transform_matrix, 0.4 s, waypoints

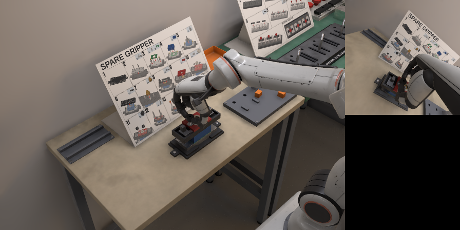R 504 87 104, 1 0 -100, 100 2 1, 10, tips 25 44 154, 25 86 156, 9 64 89, -14 61 79, -31 59 72. Base. Camera -168 690 942, 58 -46 -67, -65 -76 -4
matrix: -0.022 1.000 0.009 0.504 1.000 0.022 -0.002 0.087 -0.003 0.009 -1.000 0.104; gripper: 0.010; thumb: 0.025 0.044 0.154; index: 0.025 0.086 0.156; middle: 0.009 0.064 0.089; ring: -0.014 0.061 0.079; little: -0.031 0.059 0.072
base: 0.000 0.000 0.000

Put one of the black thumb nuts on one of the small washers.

matrix: -0.021 1.000 0.009 0.504 1.000 0.022 -0.003 0.087 -0.003 0.009 -1.000 0.098; gripper: 0.000; thumb: 0.025 0.050 0.152; index: 0.026 0.080 0.154; middle: 0.009 0.063 0.089; ring: -0.015 0.061 0.080
